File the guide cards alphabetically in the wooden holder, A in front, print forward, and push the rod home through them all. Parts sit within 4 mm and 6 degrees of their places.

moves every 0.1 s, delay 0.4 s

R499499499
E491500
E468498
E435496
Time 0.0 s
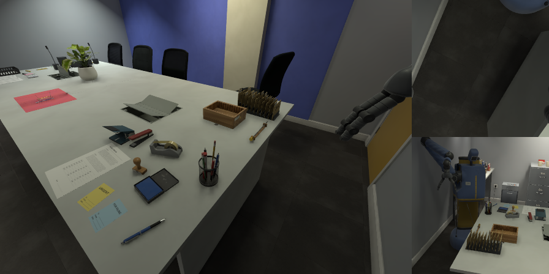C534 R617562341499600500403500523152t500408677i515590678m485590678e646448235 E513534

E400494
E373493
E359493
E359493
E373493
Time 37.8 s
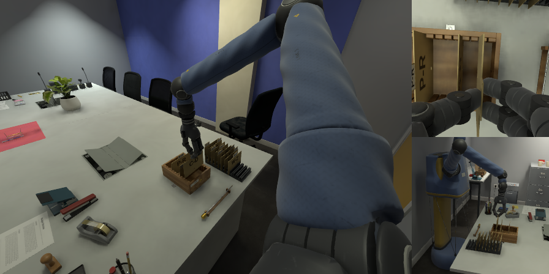C531 R484633427508600500576494435000t500492676i515510678m485510677e564489389 E456531

hold
hold
R499502499501501499500
R498505499
R497507498
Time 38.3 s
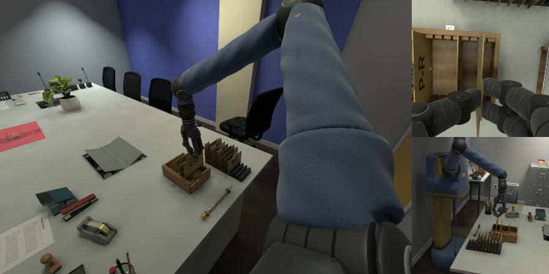C531 R485633427508600500576494435000t500492676i515510678m485510677e564489389 E456531

R498507498
R500508498500500501500e502511506
R502508500499500502500t500526485i500477488e505513506
R503512501498500502500e505515507
R502515502498500502500
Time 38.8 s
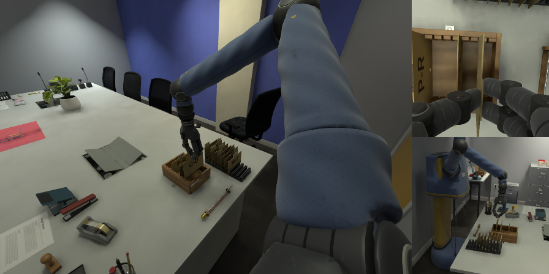C531 R484636427509600500575494434000t500492676i515510678m485510677e562489390 E456531

R501517501498500502500
R501516501
R501513499
R500508498
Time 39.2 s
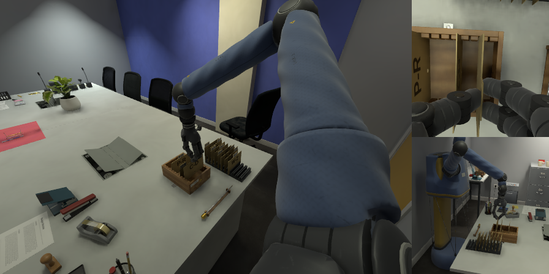C531 R485641427507600498575494434000t500492676i515509677m485510677e563494393 E456531

R500503498
hold
hold
R500498499t500514494i500488495m500489496
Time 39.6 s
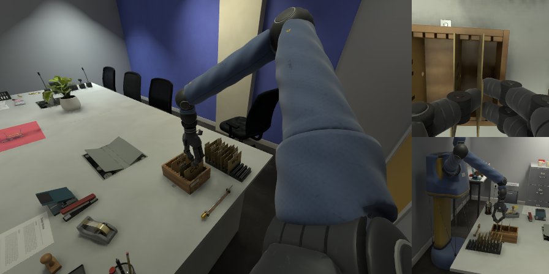C531 R485648428506600497575494434000t500492676i515509677m485510677e563498394 E456531

R500497499t500501500i500499500m500499500
R500494499t500499500i500501500m500501500
R500489499t500498500i500503500m500503500
R501480499t500497499i500503499m500503499
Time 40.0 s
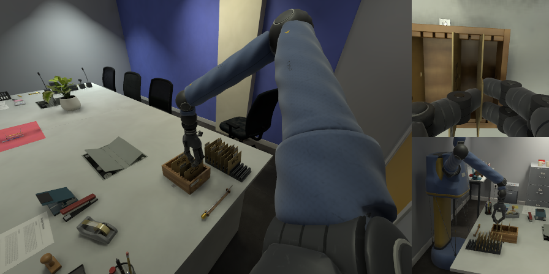C531 R485648428505600497575494434000t500492676i515510677m485510677e563498394 E456531

R505472500t500491500i500508500m500508500
R519473506t500489500i500508500m500509500
R536478513m500506501
R547488518500500501500t500496500e541507492
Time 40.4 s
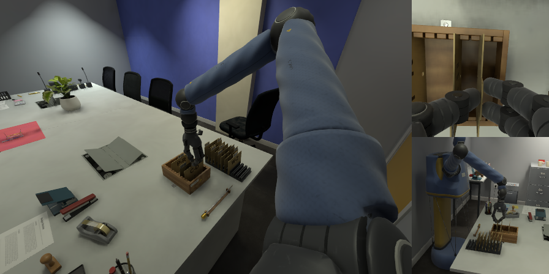C531 R485644428505600497575494434002t500489676i515513678m485513677e564496393 E456531

R550494519e541512493
R551498519e536512493
R550498520e532511493
R550498519
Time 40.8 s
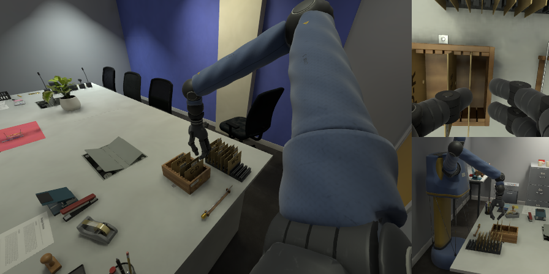C531 R498636433504600497575495435019t500478676i515520678m485520678e578494389 E456531

R550498519
R550498519501499500500
R550499519
R548507519
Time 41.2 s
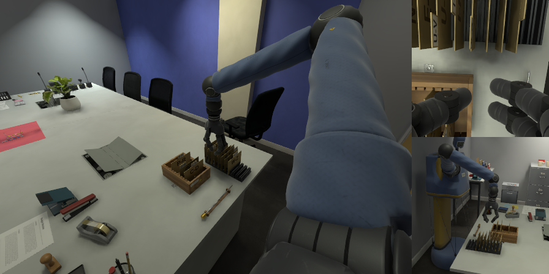C531 R518636442503600497575495435020t500478676i515520678m485520678e593498385 E456531

R542515517
R526520510
R510519503
R501511499
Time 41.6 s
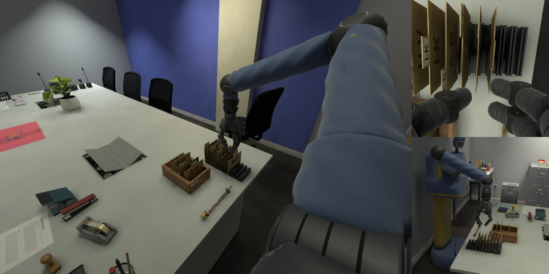C531 R538637450502600497576496435020t500478676i515520678m485520678e605502381 E456531

hold
hold
hold
hold
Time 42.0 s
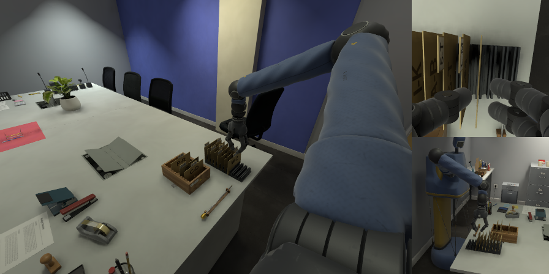C531 R545645453503600497576495435020t500478676i515520678m485520678e607507381 E456531

R500505499t500504500i500495500m500495500
R500512498
R500515498t500504500m500495500
R501512498t500504500i500495500m500495500
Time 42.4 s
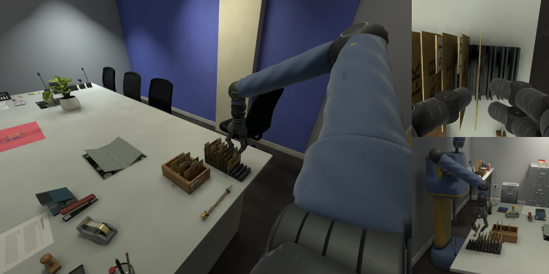C531 R545645453503600497576496435020t500478676i515520678m485520678e607507382 E456531

R501507498t500504500i500495500m500495500
R501503497t500504500i500495500m500495500
Rt500504500i500495500m500495500
R501499498t500504500i500495500m500495500
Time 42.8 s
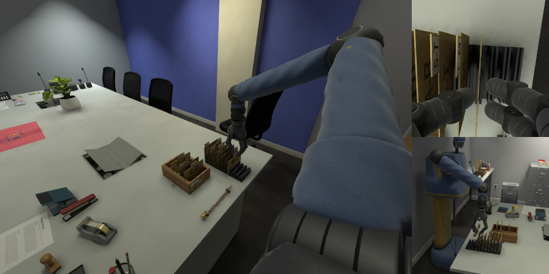C531 R545651453504600497576496435010t500483676i515515678m485515678e606509383 E456531

Rt500504500i500496500m500496500
Rt500504498i500497498m500496498
R500498498t500515492i500489494m500488494
R500495498t500525486i500481490m500480490
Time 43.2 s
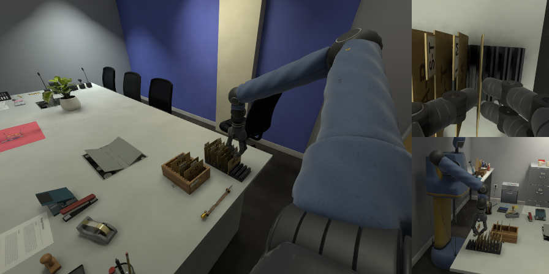C531 R546652453504600498576496435000t500487676i515510678m485510678e606510383 E456531

R500485498t500527484i500478489m500478489
R500472498m500478489
R500456498t500526485e503485491
R500446498
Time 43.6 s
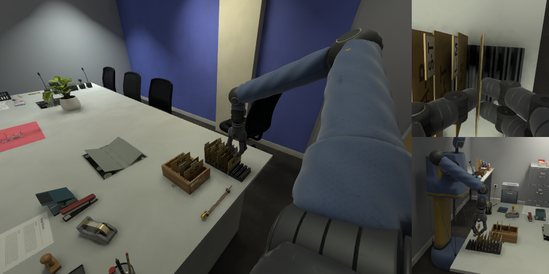C531 R546652452503600497576496435000t500489675i515508677m485508678e607510383 E456531

R500441498
R499440498
R491443499
R481448499500500499500
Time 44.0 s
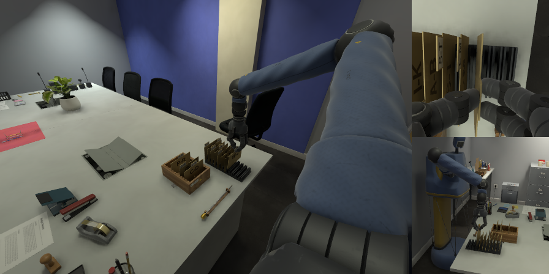C531 R546636452503600498576496435000t500490675i515508677m485508677e609503378 E456531

R465461499
R452475498500500498500
R445489499
R442495499
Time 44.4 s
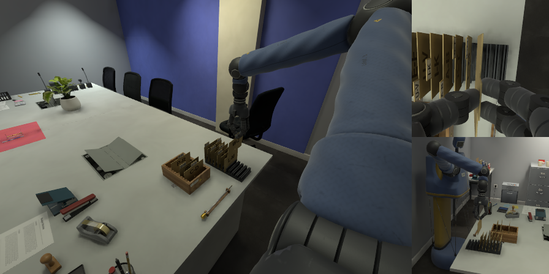C531 R542614453503600498576496435000t500490675i515508677m485508677e606490373 E456531

R443498499
R443498498501500500500
R442498498
R442498498501500500500
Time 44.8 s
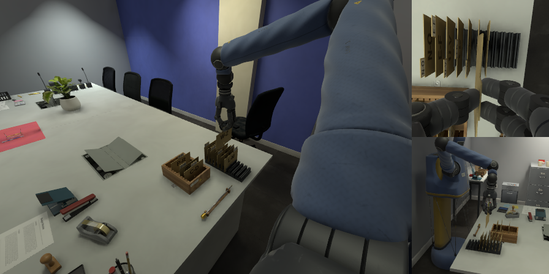C531 R521607453506600498576494435000t500490675i515508677m485508677e588483378 E456531

R442498499e453503514
R442498499e454507514
R443498499501500500500e459515517
R443499498e457515515
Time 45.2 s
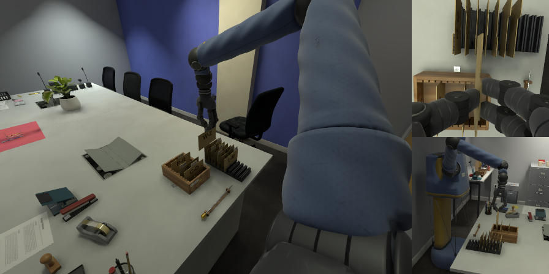C531 R500607452507600499576494435000t500490675i515508677m485508677e573481381 E456531

R443502499e452512511
R445508499e450511509
R456523498e463525515
R470538498e478537521
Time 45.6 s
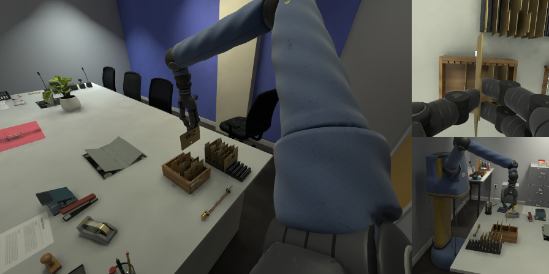C531 R474607452508600499576493435000t500490675i515508677m485508677e550483388 E456531

R487547500e490539521
R497544500e494531516
R501533498e497522511
R501521497e498515507
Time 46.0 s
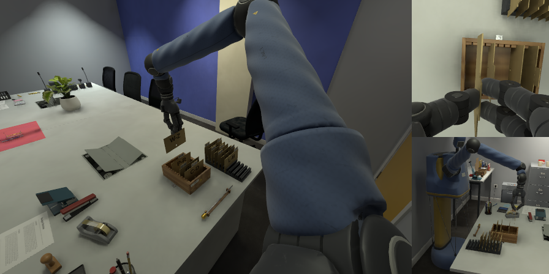C531 R455617452509600499576493435000t500490675i515508677m485508677e534491393 E456531

R500508498e498510505
hold
hold
hold
